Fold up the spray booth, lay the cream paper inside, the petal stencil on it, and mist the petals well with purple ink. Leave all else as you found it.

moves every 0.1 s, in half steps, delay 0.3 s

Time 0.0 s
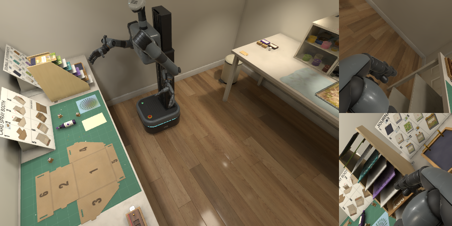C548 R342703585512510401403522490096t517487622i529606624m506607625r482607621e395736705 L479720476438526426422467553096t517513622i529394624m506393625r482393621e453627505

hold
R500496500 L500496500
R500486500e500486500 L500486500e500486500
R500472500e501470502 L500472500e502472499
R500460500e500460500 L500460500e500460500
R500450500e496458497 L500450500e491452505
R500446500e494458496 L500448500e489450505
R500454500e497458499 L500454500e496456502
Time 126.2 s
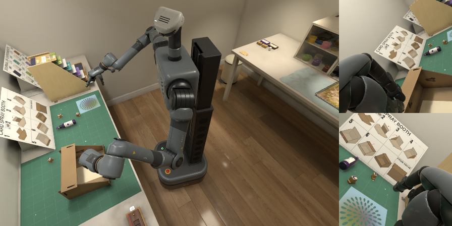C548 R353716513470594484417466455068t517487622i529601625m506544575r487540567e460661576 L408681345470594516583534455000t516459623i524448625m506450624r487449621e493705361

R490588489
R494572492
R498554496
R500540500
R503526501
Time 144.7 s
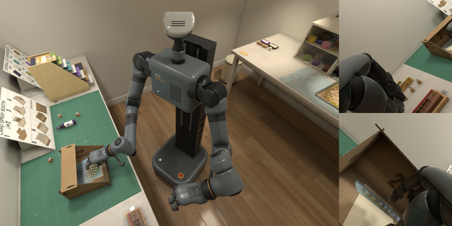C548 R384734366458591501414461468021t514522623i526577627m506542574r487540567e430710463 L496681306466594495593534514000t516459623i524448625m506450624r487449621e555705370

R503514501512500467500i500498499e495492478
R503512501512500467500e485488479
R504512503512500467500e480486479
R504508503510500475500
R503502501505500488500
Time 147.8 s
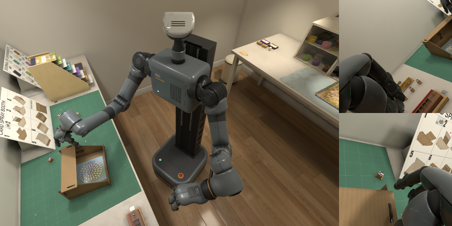C548 R352707386509599492404511527071t516487622i529606624m506544575r487540567e415697450 L496681306466594495593534514000t516459623i524448625m506450624r487449621e555705370

R440498523498532492500
R439498526498534492500
R439498526498534492500
R441498525498534492500
R445496523499532494500
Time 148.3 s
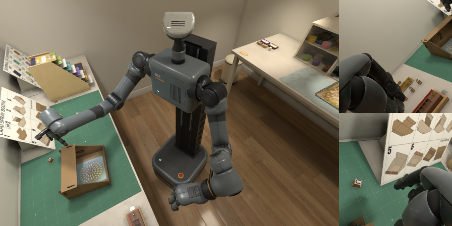C548 R335706392515598486419520556071t516487622i529606624m506544575r487540567e408688445 L496681306466594495593534514000t516459623i524448625m506450624r487449621e555705370

R467498514500520496500
R489498505
hold
hold
R500500500 B500500499
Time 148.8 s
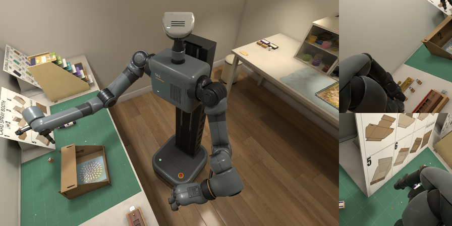C548 R325706397517597482435525572071t516487622i529606624m506544575r487540567e402678441 L496681306466594495593534514000t516459623i524448625m506450624r487449621e555705370

B500500490
B500500473
R499500503 L496500502 B500500454
R496502506 B500500441
B500500437
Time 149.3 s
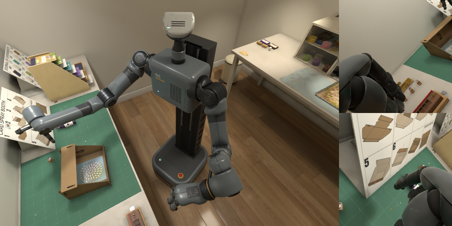C548 R323705402516597482437524574071t516487622i529606624m506544575r487540567e402678444 L492681307466594496593534511000t516459623i524448625m506450624r487449621e553705369

R500500504 L498498501 B500500441
R503498501 B500500452
R503498496 L504500498 B500500469
B500500488
R501498493 L505500497
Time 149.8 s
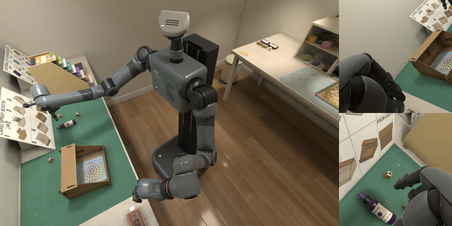C548 R315706445512597478454525585071t516487622i529606624m506544575r487540567e401678468 L459681315466594503594534491000t516459623i524448625m506450624r487449621e532705362

R502498495
hold
hold
hold
hold
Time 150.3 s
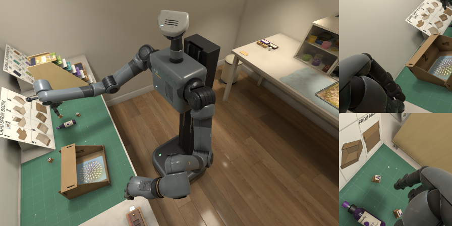C548 R315706448511597478456524586071t516487622i529606624m506544575r487540567e401678470 L457681315466594504593534489000t516459623i524448625m506450624r487449621e531705362

hold
hold
Le537488488
Le574474478
Le588462474
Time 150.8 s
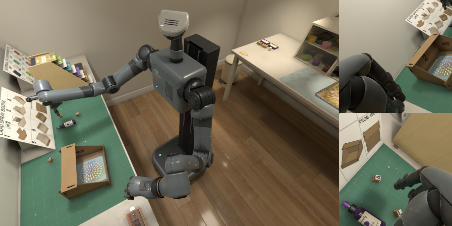C548 R315706448511597478456524586071t516487622i529606624m506544575r487540567e401678470 L457681315466594504593534489000t516459623i524448625m506450624r487449621e531705362

Le584454476
Le580448476
Le574442478
Le569436481
Le563430482
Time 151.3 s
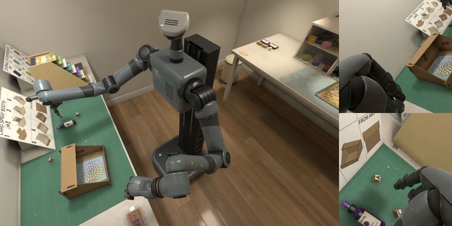C548 R315706448511597478456525586071t516487622i529606624m506544575r487540567e401678470 L457681315467594504594534489000t516459623i524448625m506450624r487449621e552694355

L500498500e556424483
Le548422485
Le541420488
L499500503e527448495
Le508480498
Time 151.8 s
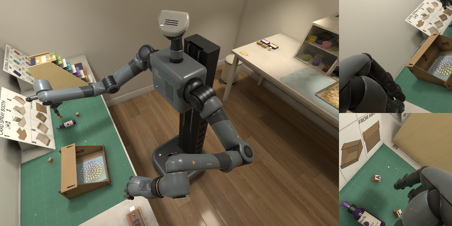C548 R315706448511597478456525586071t516487622i529606624m506544575r487540567e401678470 L457681315467594504594534489000t516459623i524448625m506450624r487449621e568674350

L500500500
hold
hold
hold
Rm500500504r500500501
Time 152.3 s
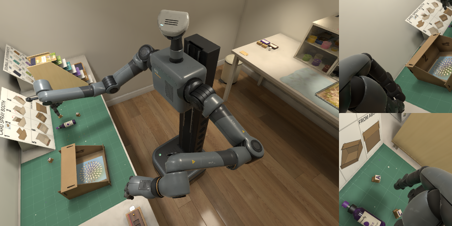C548 R315706448511597478456524586071t516487622i529606624m506544575r487540567e401678470 L457681315466594504593534489000t516459623i524448625m506450624r487449621e571667349

Rm500503520r500499513
Rm500525541r500511538
Rm500549543r497547552
Rm500557527r495564539
Rr496548516
Rm500519500r498522500
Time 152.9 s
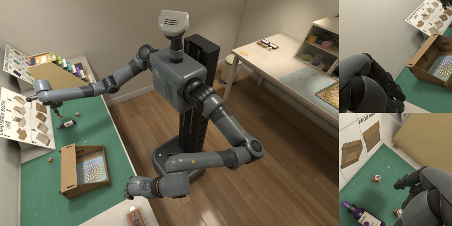C548 R315706448511597478456525586077t516487622i529606624m506556608r487543595e401678470 L457681315466594504593534489000t516459623i524448625m506450624r487449621e571667349

Rr499511498
R500506500t500502501i499494502m500497500r500503498
R497536499t500508502i499488501m500490500r500494499
R497570499t500511502i499486501m500489500r501490499
R495586498t500513501i499490499m500489500r501489500
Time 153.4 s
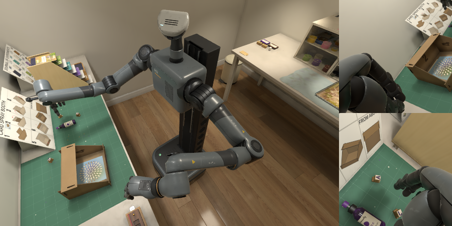C548 R315706448511597478456524586096t516488622i529604624m506605625r482604622e402678470 L457681315466594504593534489000t516459623i524448625m506450624r487449621e571667349

R495588498i499491499m500488499r501488500
R496584497i500496500m500490500r500495500
R497578499501498502500t500505499i500496500m500495500r500495500
R497560499t501500500i500496500r500497500
R500544500t501512501i499490500m500496500
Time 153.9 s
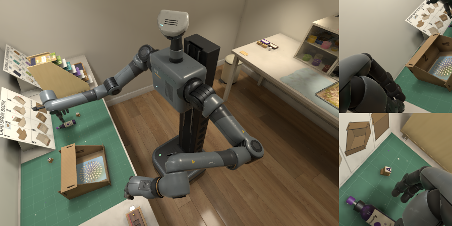C548 R314728448512597478456525586067t517503624i527586624m506587624r484588621e404681470 L457681315466594504593534489000t516459623i524448625m506450624r487449621e571667349

R500534500t500503500i500499500m500499500
R500530500i500502500
R500518500t499499499
Ri500502500
hold
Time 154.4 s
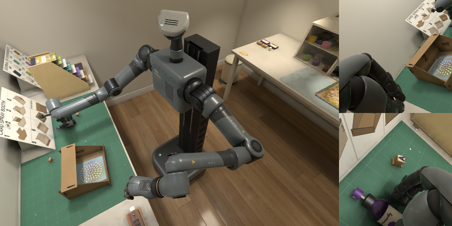C548 R313740448511597479455524586057t517509624i527582625m506584625r484585621e404682468 L457681315466594504593534489000t516459623i524448625m506450624r487449621e571667349

Ri500503500
Rt500503500i500498500m500497500r500497500
Rt500505500i500495500m500495500r500495500
Rm500495500
Rt500504500i500495500m500495500r500495500
Rt500504500i500495500m500495500r500495500
Rt500504500m500495500r500495500
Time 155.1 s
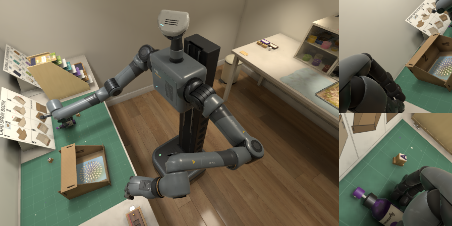C548 R313741448511597479455524586051t517512624i527580625m506580625r484581621e405682468 L457681315466594504593534489000t516459623i524448625m506450624r487449621e571667349

Rt500504500i500496500m500495500r500495500
Rt500504500i500496500m500495500r500495500
R500500500t500504500i500496500m500495500r500495500
Rt500504500i500496500m500495500r500495500
Rt500505500i500496500m500495500r500495500
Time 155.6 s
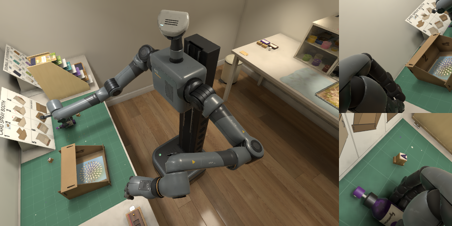C548 R313741448511597479455524586038t517518624i526573624m506573625r485574621e405682468 L457681315466594504593534489000t516459623i524448625m506450624r487449621e571667349

Rt500505500i500496500m500498500r500495500
Rt500499500i500496500m500501500r500495500
Rt500507498i500497499m500497499r500497500
Rt502521495i499491498m500493498r500497499
Rt503533489i499485495m500490497r500495498
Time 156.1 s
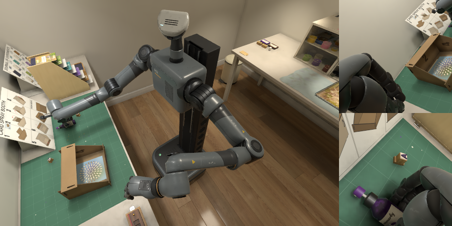C548 R314741448511597479455524586030t517521624i525568625m506568625r486567621e405682468 L457681315466594504593534489000t516459623i524448625m506450624r487449621e571667349

Rt503534488i499483494m500490496
Rt503534488i498481494m500489496
hold
hold
hold
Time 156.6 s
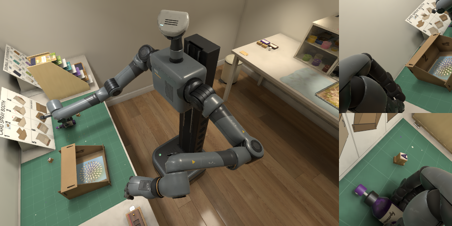C548 R313741448511597479455524586027t517524623i525567624m506567624r486566621e405682468 L457681315466594504593534489000t516459623i524448625m506450624r487449621e571667349

hold
hold
R499498498
hold
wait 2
R501474502 L487504509506500499500
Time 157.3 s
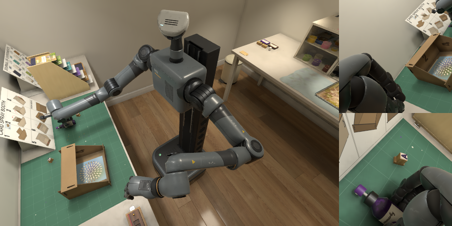C548 R313741447511597479455524586027t517524624i525567625m506567624r486566621e404681468 L457681315466594504593534489000t516459623i524448625m506450624r487449621e571667349

R502450499 L472508516515498499500
R503442496501498502500 L466508517520498499500
R509446491504494504500 L468508516520498499500
R520452481512488510500 L468508516517496498500
R529456472517480516500 L468510516517496498500
R535460467518476518500 L468510516520498499500
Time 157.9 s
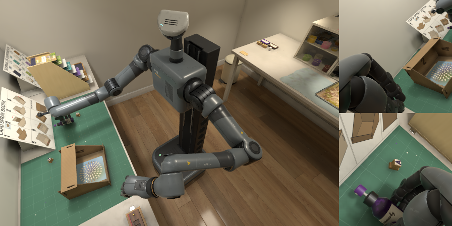C548 R314731447510597480454523586027t517524624i525567625m506567624r486566621e405684470 L451683319467593514594534494000t516459623i524448625m506450624r487449621e567667345

R534460465519478520500 L468508516520498499500
R534460465519478520500 L469508518518498500500
R535462467518476518500 L468510516518496500500
R535460467521476519500e513518518 L467510519517496498500
R535460467519478520500e509514518 L469508518517498498500
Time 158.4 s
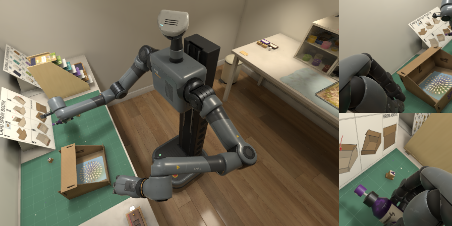C548 R321719439496600496436500577027t517524624i525567625m506567624r486566621e412693472 L442685324469590529595532502000t516459623i524448625m506450624r487449621e560668342

R533464468519478520500 L468510516518498500500
R532466466518476518500 L468510516518496500500
R535470467520476517500 L468510516517496498500
R536474469519478520500 L469508518517498498500
R536478469514478522500 L467510519520498499500
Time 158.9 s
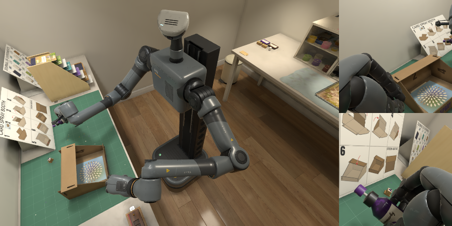C548 R330709431477597512423474559027t517524624i525567625m506567624r486566621e416697476 L433688329469584544595530509000t516459623i524448625m506450624r487449621e553671339

R534480469510476524500 L468510516520496499500
R535486471505476524500 L469510518517496498500
R537488470502474526500 L469510518517496498500e476508497
R535492471500474527500 L467510519518498500500
R535494471500476527500 L468510516518498500500
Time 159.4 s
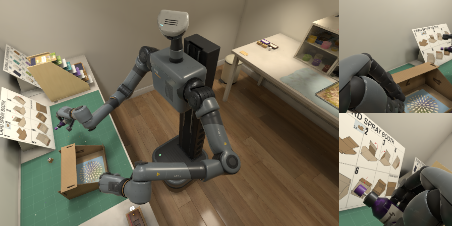C548 R339702422455587518420451536027t517524624i525567625m506567624r486566621e418701482 L424690334469576557595526517000t516459623i524448625m506450624r487449621e545675339

R535496471502476526500 L466510517517496498500
R534498469502476526500e499502534 L468510516519496497500
R535500471501476524500e497498535 L469510518520496499500
R533500472499474525500e497498533 L469510518518496500500
R535500471500474527500t502534488 L467510519517498498500
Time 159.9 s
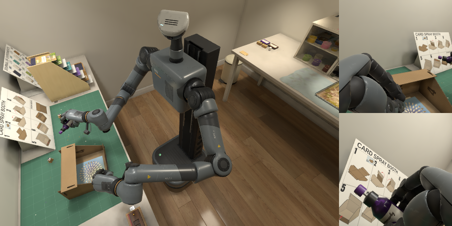C548 R348700413432573505429432517027t517524624i525567625m506567624r486565621e420703491 L415693340469566568595520523000t516459623i524448625m506450624r487449621e537679339

R533502472502476526500 L469512518517498498500
R533500472502476526500 L467510519518496500500
R533500472500474527500 L469510518520496499500
R533502472500474527500 L469510518519498497500
R534502469502474526500 L467510519517498498500
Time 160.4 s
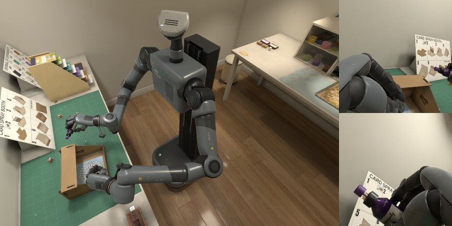C548 R356700404417554489445416501026t516524624i525567625m506567624r486566621e419702499 L406695345468554578595514529000t516459623i524448625m506450624r487449621e530683340

R537500466503476523500 L466512517517496498500
R538500465501480520500 L468512516517496498500
R543500460499488512500 L471512517517496498500
R548498453e506508459 L469510518518496500500
R554498448 L467510519520498499500
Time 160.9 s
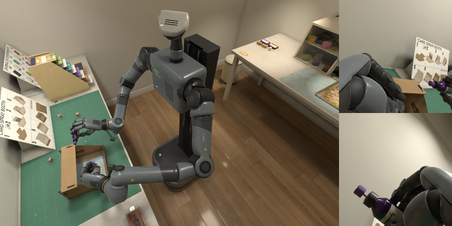C548 R366699395411534470468406490026t516524624i525567625m506567624r486566621e417700501 L397698350467540585594507533000t516459623i524448625m506450624r487449621e521687343

R551498450 L471510517517498498500
R531498469 L483508511511498499500
R511498490
hold
R501500502
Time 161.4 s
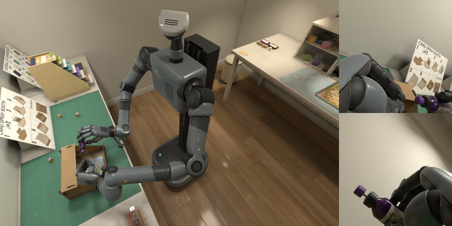C548 R378699382411531466471405489026t516524624i525567625m506567624r486566621e420703490 L389700355466526590594500535000t516459623i524448625m506450624r487449621e515690347

L500500500
hold
hold
R500500500 L501500497
hold
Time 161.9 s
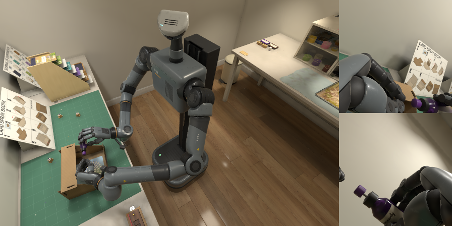C548 R379699382411531466471405489026t516524624i525567625m506567624r486566621e420703489 L389700355465526590593500536000t516459623i524448625m506450624r487449621e515691347

hold
hold
R501502506 L494498519
R501504511 L487498536
R500504509 L483498542
L482496540e493498499
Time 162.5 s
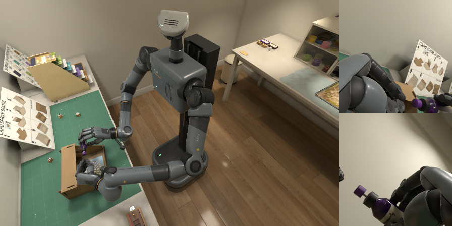C548 R379699382411531466471405489026t516524624i525567625m506567624r486566621e420703490 L388700356465526590593500536000t516459623i524448625m506450624r487449621e514691347

L481498534
Rt504534488 L484500530i500504499r500504500
L488502529t502485495i499512496m500504498
L490500525t504474489i499518493m500508496
L491500522t506468484i498521490m500509495
